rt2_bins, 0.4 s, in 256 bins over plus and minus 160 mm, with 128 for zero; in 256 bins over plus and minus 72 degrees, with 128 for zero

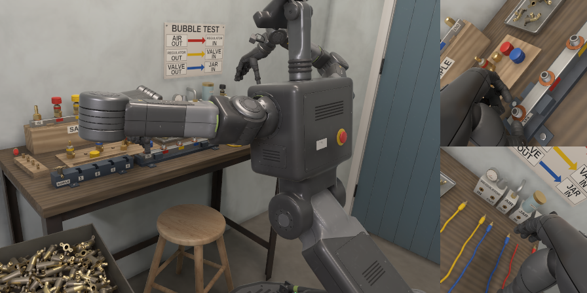R 452 -222 235, 0 0 -100, 100 0 0, 96, tips 15 -12 123, 21 106 124, 4 106 125, -13 107 122, -28 104 102. L 445 260 40, 0 0 -100, -94 35 0, 17, tips 17 -25 106, 17 -69 107, 6 -44 74, -10 -40 65, -21 -38 59. Base. Camera -509 857 479, 67 -66 -35, -69 -73 6

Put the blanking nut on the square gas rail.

0 128 128 128 128 128 128 0 128 128 128 128 128 128 128 128 128 128 128 128 128 128 128 144 123 142 128 128 125 209 128 128 128 128 128 128 128 128 128 128 128 128 128 128 128 128 128 128
